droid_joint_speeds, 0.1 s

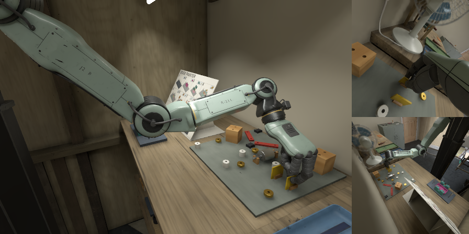R joints -7 36 66 -39 -93 75, 743 -51 884, 1 -5 -100, 29 -96 5, 0, tips 19 47 148, 30 65 150, 8 65 150, -13 49 74. Torso joints 668. Base. Camera 383 -501 1277, 6 93 -37, 99 -9 -7

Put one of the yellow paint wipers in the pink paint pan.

[0.00, 0.01, 0.16, -0.01, -0.13, -0.11, 1.00, 0.000, 0.000, 0.000, 0.000, 0.000, 0.000, 0.000, 0.000, 0.000, 0.000, 0.000, 0.000, 0.000, 0.000, 0.000, 0.00]
